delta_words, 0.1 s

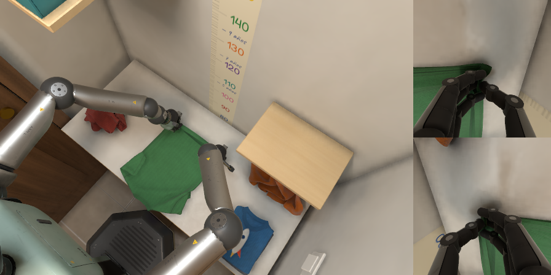R 73 1143 349, 23 93 29, -58 37 -72, 0, tips 0 -4 142, 23 1 144, 0 12 148, -23 1 144. L -131 1144 512, 24 93 29, 58 -37 72, 0, tips 0 4 142, 23 -2 144, 0 -14 148, -23 0 143. Base. Camera 1176, 1 94 35, 100 -1 0

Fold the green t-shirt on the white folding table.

R right 2 down 1 away 2t500502499i500503502m500491497r500502501 L right 2 away 2 open 1t500498499i500498501m500510496r500496501 B500500500
